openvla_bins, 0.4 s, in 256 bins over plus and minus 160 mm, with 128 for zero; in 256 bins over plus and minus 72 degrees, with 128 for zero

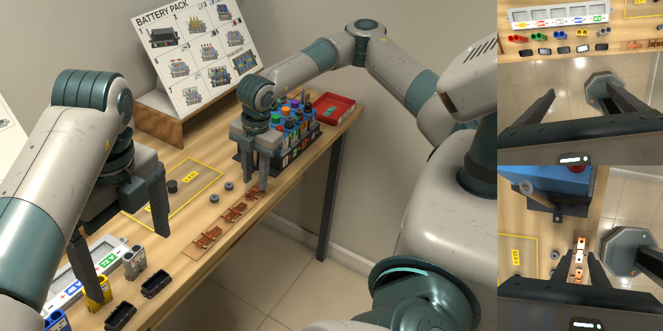R 17 40 1167, 0 78 62, 81 37 -46, 38. L -171 135 654, 0 79 62, 53 -53 67, 128. Base. Camera 803, 0 -79 -62

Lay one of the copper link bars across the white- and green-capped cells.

128 132 131 128 128 128 75 128 128 128 128 128 128 255 128 128 128
